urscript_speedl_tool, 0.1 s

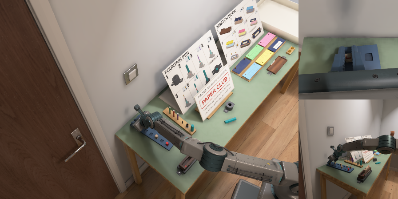R -177 1354 816, -54 73 42, 61 0 79, 13. Base. Camera 1389, -6 81 58, 100 7 0

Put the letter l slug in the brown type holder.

speedl(in_tool([0.056, 0.000, -0.055, 0.00, 0.00, 0.00]), a=5)
rq_move(255)
set_base([0.000, 0.000, 0.00])
